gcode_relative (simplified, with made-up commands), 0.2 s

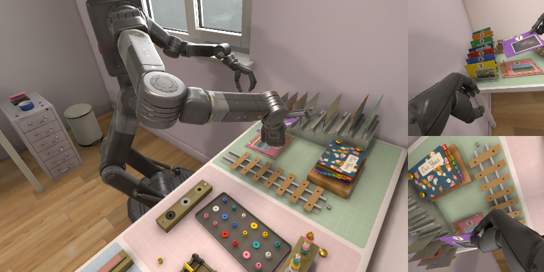R 433 -435 145, 58 73 -37, -12 -37 -92, 0, tips 15 39 124, 17 51 125, 6 45 63, -10 42 56, -22 41 51. L 491 -41 116, -6 -37 -93, -80 58 -18, 31, tips 15 -24 124, 21 -70 125, 4 -69 125, -12 -70 122, -28 -72 109. Base. Camera 1 -998 644, 21 77 -60, 95 -31 -7

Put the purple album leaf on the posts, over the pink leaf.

T1 G91 G1 X-9.4 Y14.7 Z-13.5 A8.4 B6.4 C-0.7 S0.0
